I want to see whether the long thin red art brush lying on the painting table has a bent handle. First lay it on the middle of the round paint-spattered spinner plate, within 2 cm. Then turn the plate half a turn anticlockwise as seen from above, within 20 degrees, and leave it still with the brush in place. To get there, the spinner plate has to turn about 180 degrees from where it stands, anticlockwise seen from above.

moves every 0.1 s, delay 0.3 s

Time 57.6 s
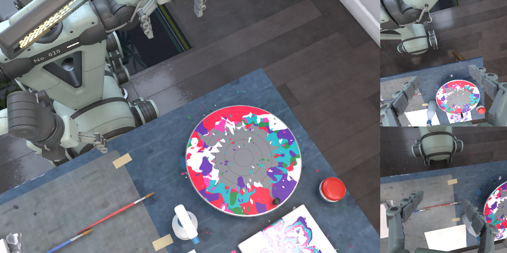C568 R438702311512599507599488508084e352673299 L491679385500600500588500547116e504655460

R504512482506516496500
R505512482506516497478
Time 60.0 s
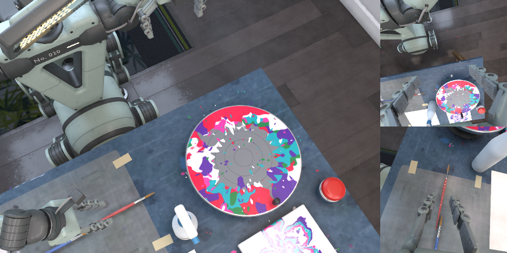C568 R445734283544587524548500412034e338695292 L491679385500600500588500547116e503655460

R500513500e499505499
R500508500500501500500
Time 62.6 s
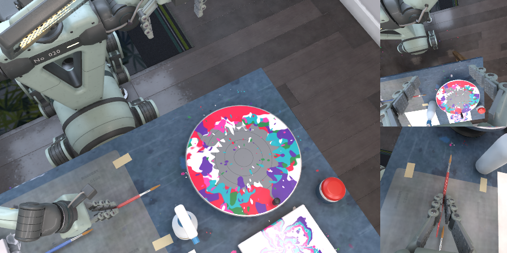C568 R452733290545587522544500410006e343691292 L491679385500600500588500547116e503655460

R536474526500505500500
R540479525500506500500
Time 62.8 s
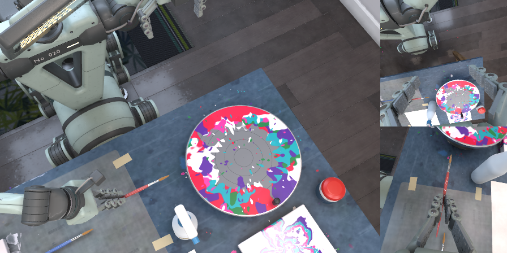C568 R458725295545587520541500409006e349685293 L491679385500600500588500547116e504655460

R543485524500506500500
R546492522500505499500e542486513
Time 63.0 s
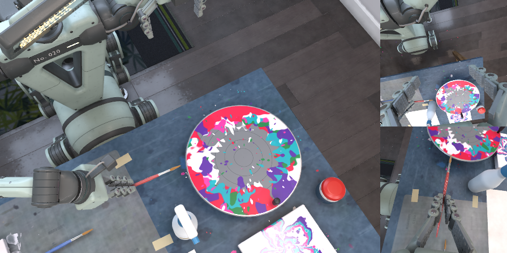C568 R466719301546587518537500407006e357680295 L491679385500600500588500547116e504655460

R549498520500505499500e543489515
R550502517500505499500
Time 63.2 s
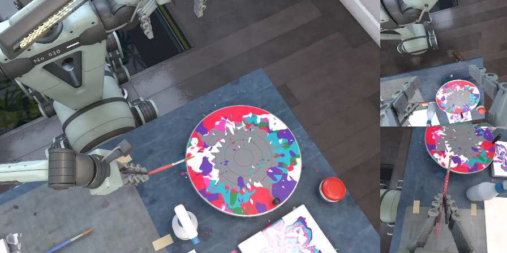C568 R475714306546587516533500406006e366676297 L491679385500600500588500547116e503655460

R550505514500505499500
R551507510500506499500
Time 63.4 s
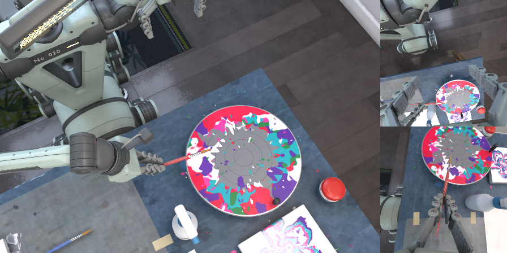C568 R486713311547587515530500404006e376674301 L491679385500600500588500547116e503655460

R551508507500506498500
R548509504499505498500
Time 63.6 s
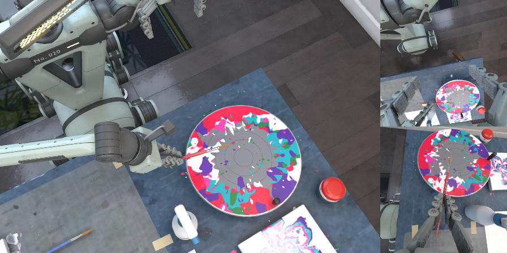C568 R497714315547587513526501403006e387674305 L491679385500600500588500547116e503655460

R543509501499504499500
R535508500500504499500
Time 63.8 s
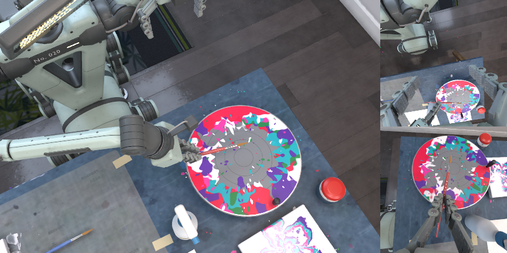C568 R508715317547587511522501402006e397675309 L491679385500600500588500547116e503655460

R525507500
R513503499499502498500
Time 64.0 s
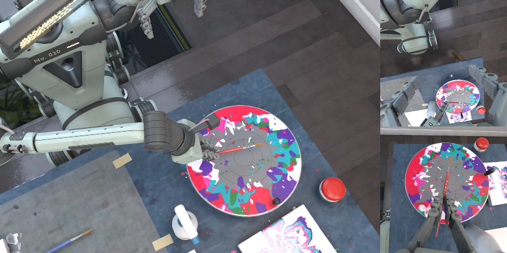C568 R518717318548587509518500402006e407678315 L491679385500600500588500547116e503655460

hold
hold
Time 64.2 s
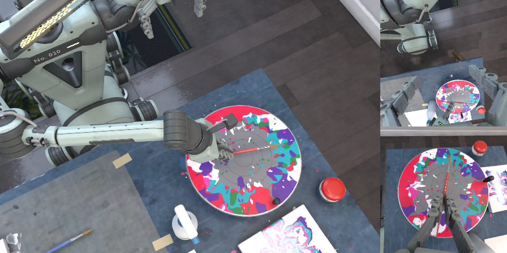C568 R526719319548587509516501401006e413680319 L491679385500600500588500547116e503655460

hold
hold
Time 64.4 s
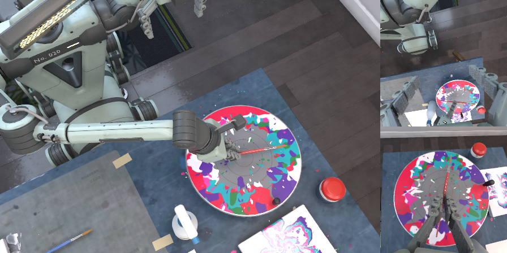C568 R528719319549587507515500401006e413680319 L491679385500600500588500547116e503655460

hold
R500508499
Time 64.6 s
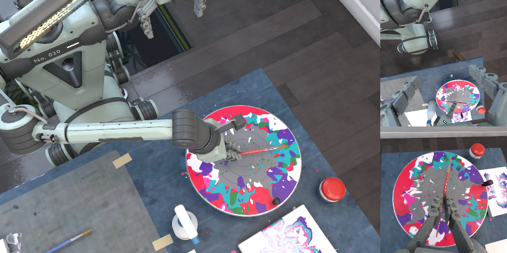C568 R528719318550586507514500401006e413680319 L491679385500600500588500547116e504655460

R501515499
R501515499
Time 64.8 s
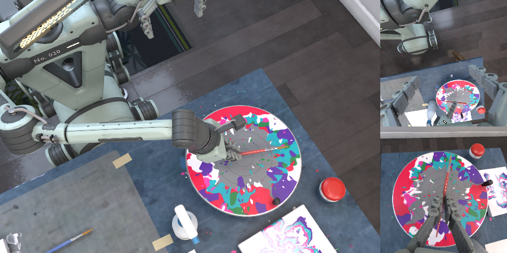C568 R528719318550586507514500401006e413680319 L491679385500600500588500547116e504655460

R500511499500500500528
R500506499
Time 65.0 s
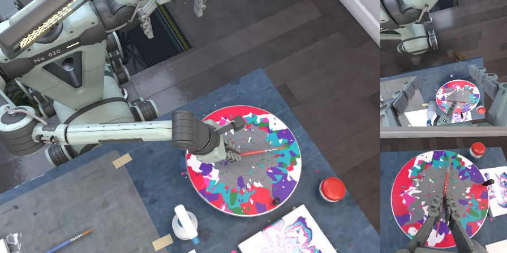C568 R528723318550586507515500401006e413681318 L491679385500600500588500547116e504655460

hold
hold
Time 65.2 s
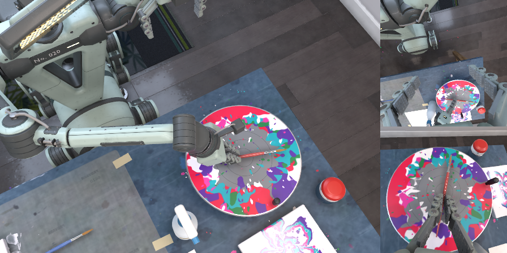C568 R528725318550586507515500401006e413682317 L491679385500600500588500547116e504655460

hold
hold
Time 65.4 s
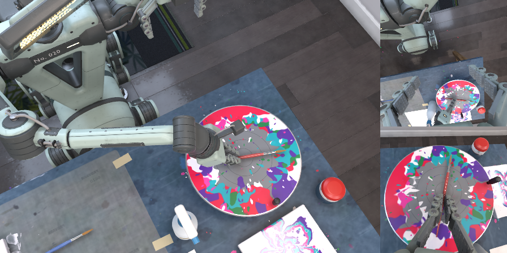C568 R528726318550586507514500401006e413683317 L491679385500600500588500547116e504655460

hold
hold
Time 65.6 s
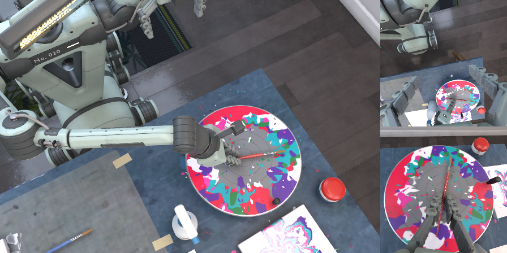C568 R528726318550586507514500401021e413683317 L491679385500600500588500547116e504655460

hold
hold
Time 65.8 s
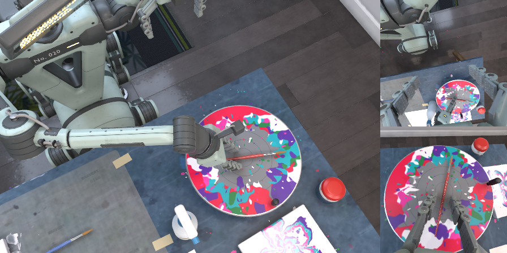C568 R528725318550586507515500401034e413683317 L491679385500600500588500547116e504655460

R500486500
R499471500
R492459502
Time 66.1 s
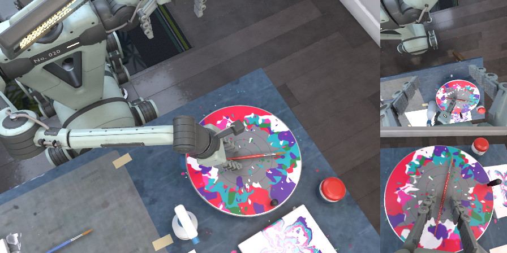C568 R528725318550586507515500401034e413683317 L491679385500600500588500547116e503655460

R484456503500500500540 L501500498
R470464504500500500540e473474493 L508504487498500499500
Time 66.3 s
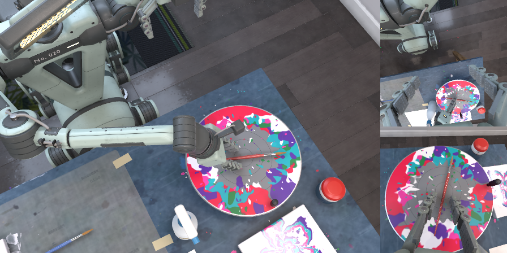C568 R528721318550586507515500401034e413680319 L491679385500600500588500547116e504655460

R457476507500500501540 L516507474496500498490
R450485508500500501540 L522510465495500497500
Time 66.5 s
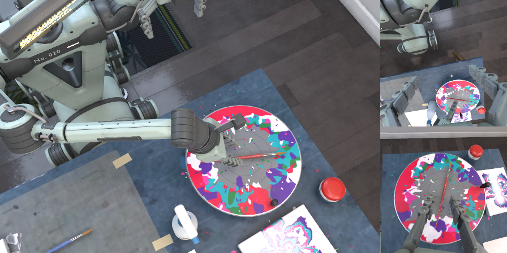C568 R525712318550586507515500401034e411676320 L491679385500600500588500547116e504655460

R448490509501499500540 L526512460494500496474
R448492508501499500540 L528512457493500496500
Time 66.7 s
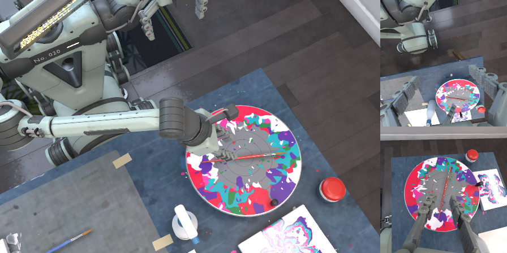C568 R518705319550586507514499401034e402670316 L494680381501600498588500547116e505654457

R450493507501500501540 L528512456492500496460
R458493507501500502540 L528512457492500496500
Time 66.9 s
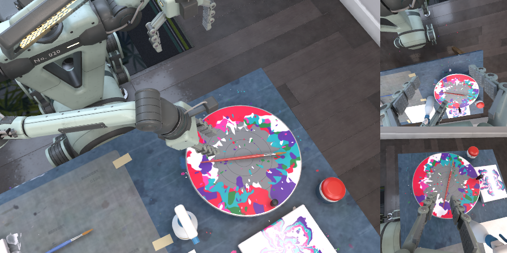C568 R507702321550586506514499401041e390666311 L499682373503600495588500547116e506654453

R467495506501499502540 L528512458492500496465
R482499504501499501540 L528512457492500496500e513505477
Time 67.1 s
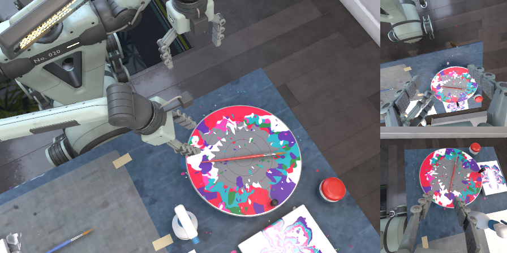C568 R495700323551586507514499401067e379664308 L505685363506599490588500547102e508653448

R494500501 L528512457493500496478e515508475
R500501500500500501500 L528512457493500496500e516512474
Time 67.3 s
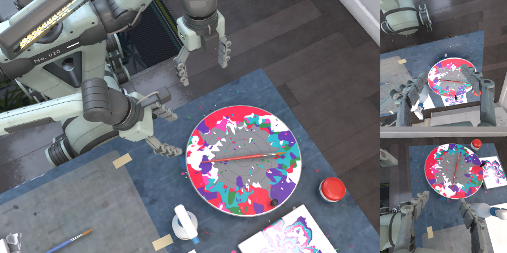C568 R486698324550586507514499401080e372663307 L511688353508598485588500547074e509653443

L528512457492500496484e513511475
L528512457492500496500e508507476
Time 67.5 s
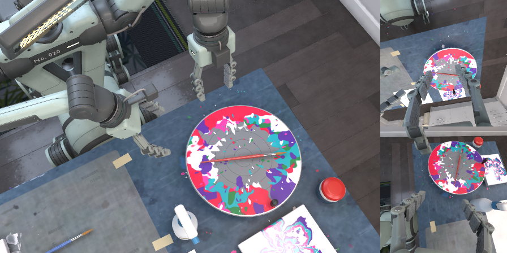C568 R483698325550586507515500401105e371663307 L517690344511597480588500547059e513655437

L528511457492500496500e509509475
L527511456492500496500e511513474
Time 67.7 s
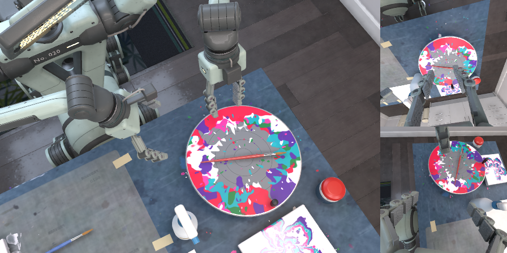C568 R483698325550586507515500401116e371663307 L523693335513596475588500547042e516657431

L528513457492500496500e508512474
L527515458492500496500e508514474
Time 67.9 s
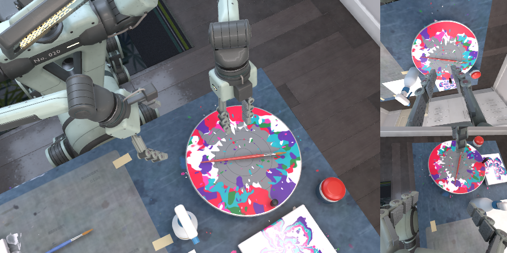C568 R483698325550587507515500401116e371663307 L530696325516594470588500547039e517659424

L526517459492500496500e509517475
L525520461493500496500e507516477
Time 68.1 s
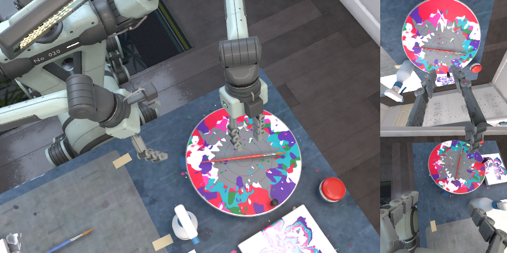C568 R483698325550587507515500401116e371663307 L536698315518592465588500547039e519661418

L523520466493500496500e505514480
L517518473494500496500
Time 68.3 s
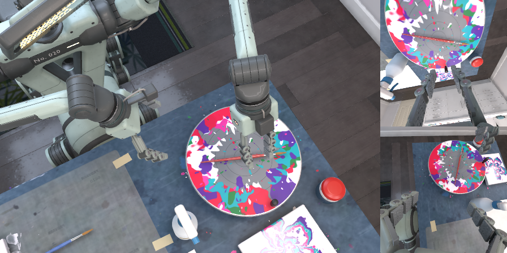C568 R483698325550587507515500401116e371663307 L542702306521590461588500547039e521665412

L512515480495500497500
L507508489
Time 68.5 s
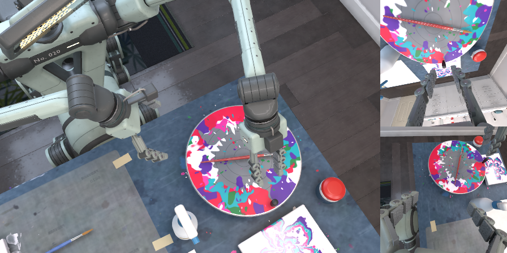C568 R483698325550587507515500401116e371663307 L547707298523587457588500547039e522668407

hold
hold
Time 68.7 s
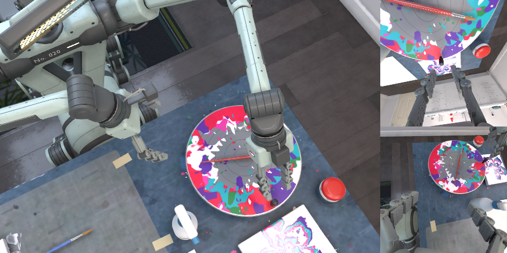C568 R483698325549587507515500401116e371663307 L550711293525585454588500547039e522670404

hold
L499510499
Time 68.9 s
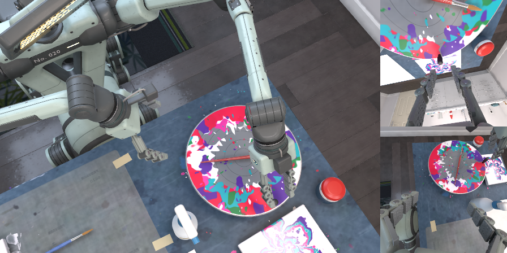C568 R483698325549587507515500401116e371663307 L552712291526584452588500547039e522670404

L499519497
L499522496
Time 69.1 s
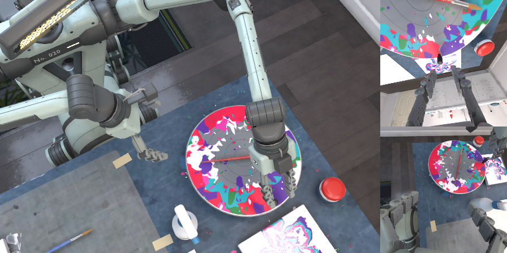C568 R483698325550587507515500401116e371663307 L552712291526584452588500547039e522670404

L499520497
L499516498
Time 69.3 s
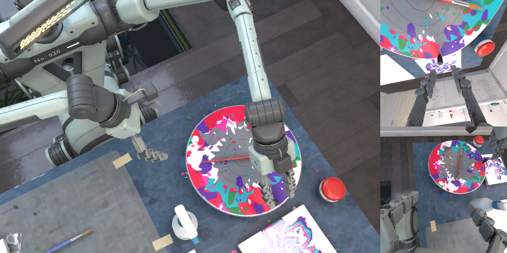C568 R483698325550587507515500401116e371663307 L551715291526584452588500547039e523671404

L499512499
L499507499
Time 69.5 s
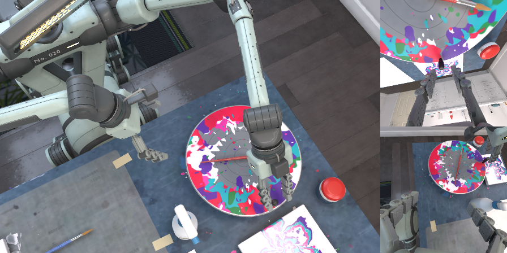C568 R483698325549587507515500401116e371663307 L551720290526584452588500547039e523672403

hold
hold
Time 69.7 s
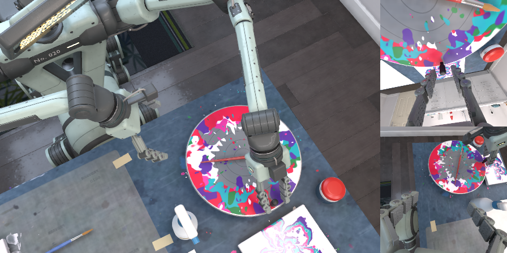C568 R483698325549587507515500401116e371663307 L551723289526584452588500547039e524673403

L500500500500500500474
hold
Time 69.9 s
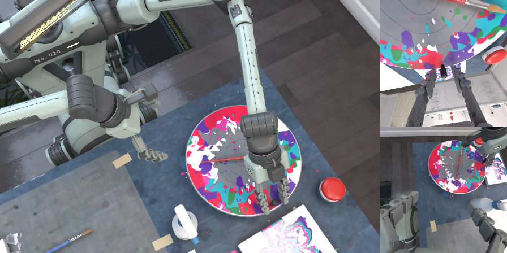C568 R483698325550587507515500401116e371663307 L551724289526584452588500547039e524673403

hold
hold
hold
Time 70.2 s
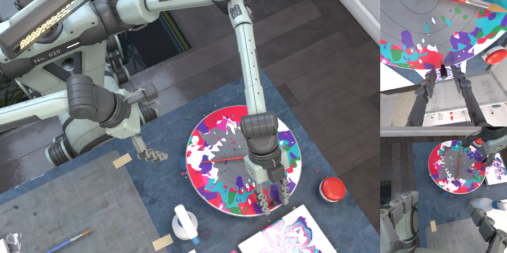C568 R483698325550587507515500401116e371663307 L551724289526584452588500547039e524673403

hold
hold
